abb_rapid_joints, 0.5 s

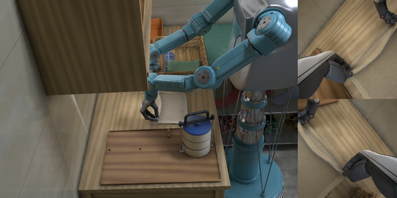R joints 43 4 -42 45 27 -71 21, 487 -124 36, -50 -5 -87, 86 9 -50, 0, tips 15 47 122, 21 57 125, 4 55 124. L joints 47 2 -50 41 32 -69 25, 486 97 36, -50 5 -87, -86 9 50, 0, tips 18 -44 122, 22 -57 126, 4 -51 123. Torso joints 454. Base. Camera 410 1417 1221, 6 -78 -63, -100 -2 -7
T_ROB_R: MoveAbsJ [43.3,4.1,-42.3,45.2,27.1,-71.2,21.0], vmax, fine, tool0;
T_ROB_R: g_MoveTo 0.0;
T_ROB_R: Set_thumb [15.0,46.6,121.8];
T_ROB_R: Set_index [21.3,56.5,125.4];
T_ROB_R: Set_middle [3.8,55.3,123.7];
T_ROB_L: MoveAbsJ [46.6,1.9,-50.3,41.2,31.8,-68.7,24.9], vmax, fine, tool0;
T_ROB_L: g_MoveTo 0.0;
T_ROB_L: Set_thumb [18.3,-44.5,122.5];
T_ROB_L: Set_index [22.2,-56.7,125.6];
T_ROB_L: Set_middle [4.0,-51.5,122.8];
Set_torso [454.3];
Set_base [0.0,0.0,0.0];

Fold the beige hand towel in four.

T_ROB_R: MoveAbsJ [44.0,3.5,-42.2,43.0,26.8,-68.7,20.3], vmax, fine, tool0;
T_ROB_R: Set_thumb [19.6,74.9,105.3];
T_ROB_R: Set_index [19.8,32.1,113.3];
T_ROB_R: Set_middle [4.6,46.0,119.2];
T_ROB_L: MoveAbsJ [47.4,1.0,-50.2,38.3,31.6,-66.3,24.0], vmax, fine, tool0;
T_ROB_L: Set_thumb [20.2,-74.9,105.0];
T_ROB_L: Set_index [18.7,-31.0,112.6];
T_ROB_L: Set_middle [4.6,-44.7,119.1];
